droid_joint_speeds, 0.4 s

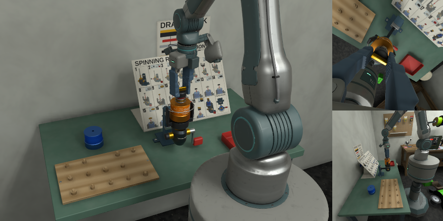R joints -21 14 122 -1 43 163, 431 154 270, 1 0 -100, 62 -78 1, 37. Torso joints 253. Base. Camera -631 266 836, 85 -4 -52, -3 -100 2

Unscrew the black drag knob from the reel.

[-0.03, 0.03, -0.05, 0.01, 0.02, -1.23, 0.70, 0.000, 0.000, 0.000, 0.000]
